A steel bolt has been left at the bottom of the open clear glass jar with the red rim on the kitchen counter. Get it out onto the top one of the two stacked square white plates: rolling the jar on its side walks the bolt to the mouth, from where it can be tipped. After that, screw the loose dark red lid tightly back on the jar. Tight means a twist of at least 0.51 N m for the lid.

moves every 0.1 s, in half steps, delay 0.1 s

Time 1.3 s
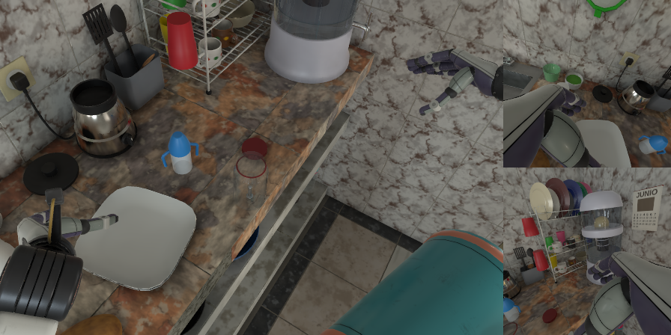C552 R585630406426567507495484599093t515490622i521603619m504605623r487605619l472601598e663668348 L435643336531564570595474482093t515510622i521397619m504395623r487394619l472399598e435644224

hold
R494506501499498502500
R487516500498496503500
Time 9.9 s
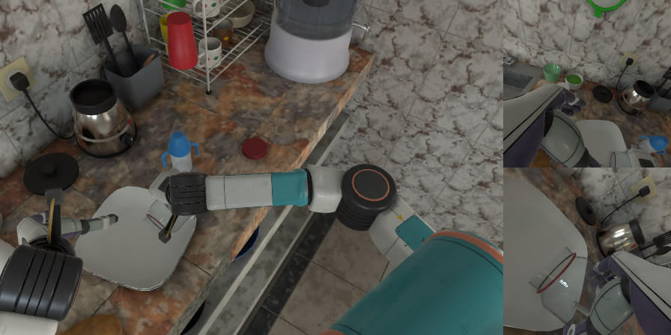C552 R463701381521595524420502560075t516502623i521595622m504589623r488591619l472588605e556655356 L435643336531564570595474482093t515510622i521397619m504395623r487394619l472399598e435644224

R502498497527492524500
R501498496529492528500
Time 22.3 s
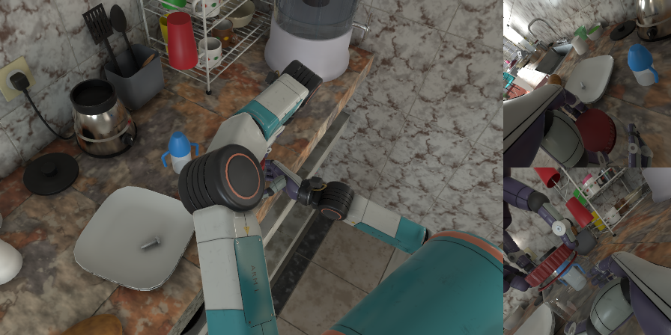C552 R503704400404517478478500597074t516505623i521596621m504591623r488594621l472590604e627711352 L504683400504600501592496539063t516492623i520414623m503415623r488423620l473420607e490619337

R494504495498482499500 L496506502500590500500e436484471
R495504496498484499500 L498506503500590500500
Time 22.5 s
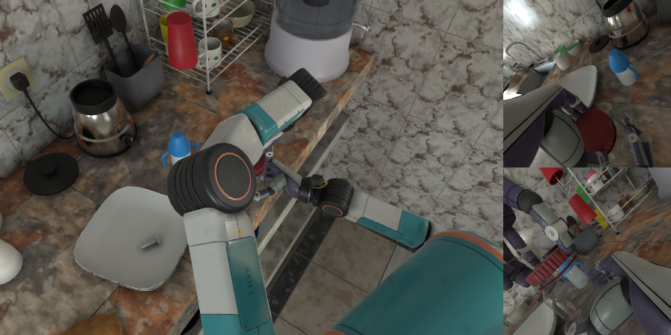C552 R503704400405516472472500596074t515506623i521597621m504592623r488594621l472591604e629703356 L504683400504600499600496508063t516492623i520414623m503415623r487423620l473420607e483616333

R487504490498482499500 L499506502501586498500
R490504490498484499500 L500506500501582498500
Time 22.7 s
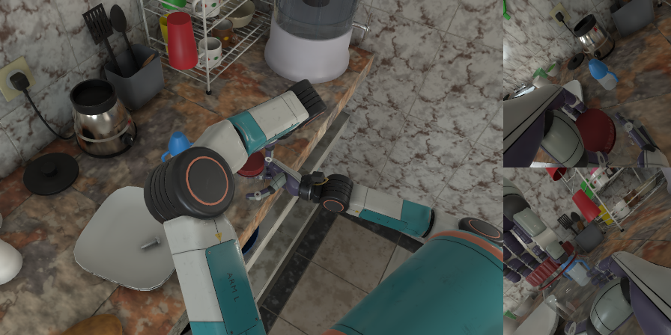C552 R503704400406516469468500595074t516506623i521597621m504592623r488594621l472591604e630699359 L504683400504600498598496483062t516492623i520414623m503415623r487423620l473420607e480616331

R502506501500488497500 L500504503501582498500i500533496r501503499
R502506504500488497500 L502504504501586498500e437508464
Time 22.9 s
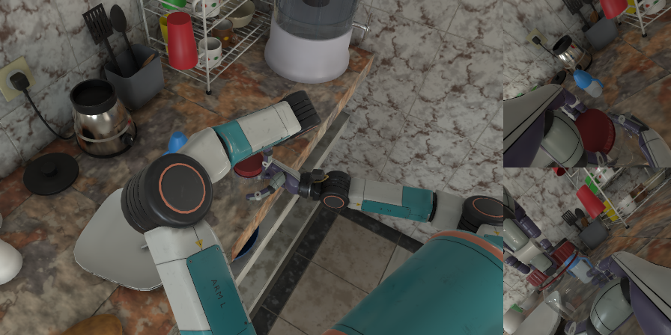C552 R502704399409516463462499593074t516506623i521597621m504592623r488594621l472591604e628678367 L504683400503600497585496447063t514491623i520413623m503414623r487422620l473420607e469616326

R503506502500486497500 L502506504501590498500
R502504501500484497500 L503506502500592500500r501505499
